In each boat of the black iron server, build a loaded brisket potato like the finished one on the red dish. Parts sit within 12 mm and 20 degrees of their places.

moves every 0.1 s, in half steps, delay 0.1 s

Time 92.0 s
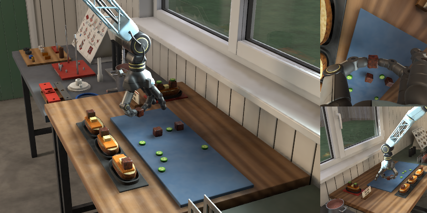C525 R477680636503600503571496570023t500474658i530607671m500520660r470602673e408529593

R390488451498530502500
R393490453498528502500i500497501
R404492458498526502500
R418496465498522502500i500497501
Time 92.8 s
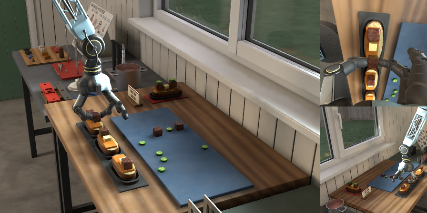C525 R441678620503600501591496542022t500474658i530600674m500520660r470600674e388508592

R500500500500500502500
hold
hold
R502510502
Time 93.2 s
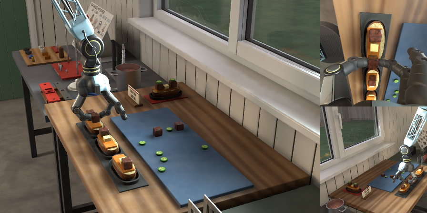C525 R441678620502600501591497542022t500474658i530600674m500520660r470600674e388508591

R502520502t500502499m500497499
R502520502t500501500m500499500
R500510502t500499500m500501500
R500504500
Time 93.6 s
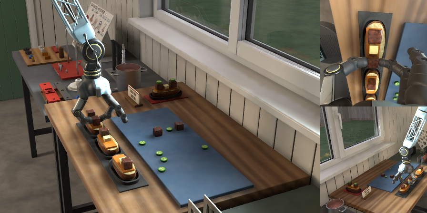C525 R441682621502600501591497542024t500474658i530600674m500521660r470600674e390511593

Rt500499500
Rt500498500m500501500
Rt500496500m500503500
Rt500494501i500508496m500507500r500508496
Rt500496500i500514492r500515491
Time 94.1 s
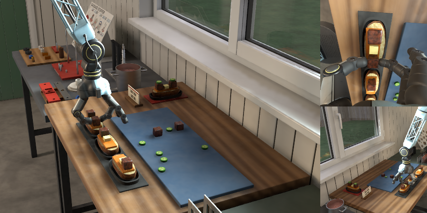C525 R441682621502600501591497542027t500472658i530600674m500523660r470600674e390511593

R500488500t500499500i500516490m500503500r500516489
R500470500t500498500i500515490m500503500r500514490
R516458500500490500500i500512491m500503500r500511491
R544458502500474500500i500508494
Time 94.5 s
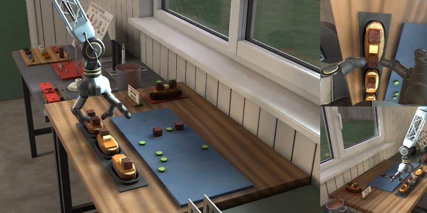C525 R442678621502600502590497543037t500468658i530619662m500529660r470619662e388508591

R573470506500460500500r500503497
R592486508500450500500i500502498r500503497
R601498510500444500500r500503497
R605502509500442500500e567542479
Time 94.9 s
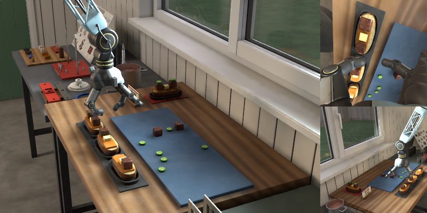C525 R458672623502600502572497570040t500467658i530624658m500531660r470620661e399511584

R605506509500442500500
R605508511502444500500r500503497
R605512509502444500500r500506494
R605512509502442498500
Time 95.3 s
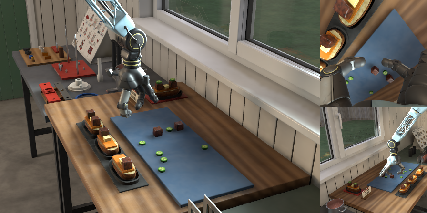C525 R481674625500600502535498594041t500467658i530624657m500531660r470618663e414523579

R603514511502442498500
R603516511502444500500
R598520508500448500500
R586520507500454498500
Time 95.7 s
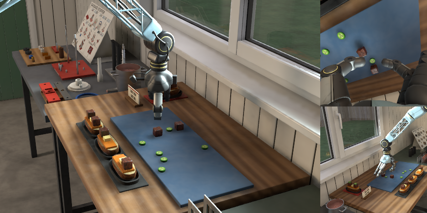C525 R501676627499600503497497600041t500467658i530624657m500531660r470619662e425535575

R565518508502462498500
R546516506502472498500
R529512502502484498500
R511506504
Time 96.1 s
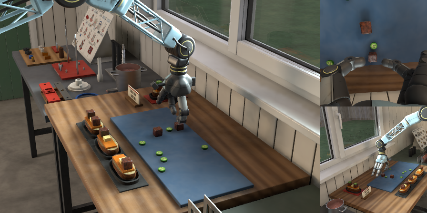C525 R517681628499600502466498594041t500467658i530624657m500531660r470619662e435552572

hold
hold
hold
R498514500
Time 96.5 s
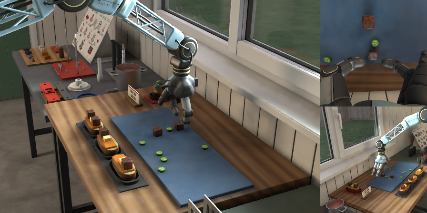C525 R517681629499600503466497594041t500467658i530624657m500531660r470619662e435552572

R496528501
R498538500
R500536500500502500500t500503500m500498500
R500526500t500506500m500495500
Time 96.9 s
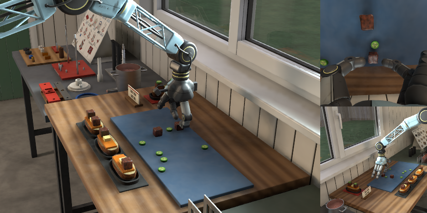C525 R517688629499600503466497594041t500467658i530624657m500531660r470619662e436556573

R500514500500500500500
Rm500495500
Rt500503500m500495500
R500500500m500495500
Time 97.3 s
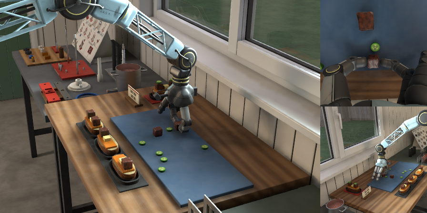C525 R517690629499600503466497594030t500472658i530624657m500526660r470619662e436558573

Rt500503500m500495500
Rt500503500m500495500
Rt500499499m500499499
Rt500501498i500497503m500497498r500504497
Ri500493506m500496497r500499501
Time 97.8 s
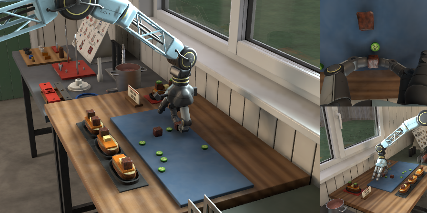C525 R517690629499600503466497594025t500473658i530624657m500522660r470619662e436558574

R500498500t500503499i500493506m500495498r500496503
R498486500i500492506r500493505
R495474497500502500500i500492506r500494505
R478466485500516500500t500503499i500492506r500493505
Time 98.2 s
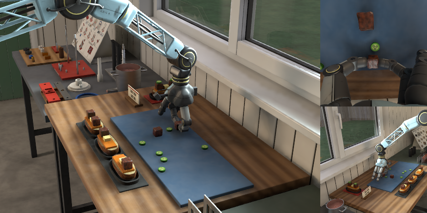C525 R517690629499600503466497594023t500474657i530617663m500520659r470616665e436557573

R460464468500530500500i500492505r500493505
R438466453500544500500i500494504r500496503
R423472442500554500500t500503499m500495499r500497502
R418478439500558500500i500495503r500499500
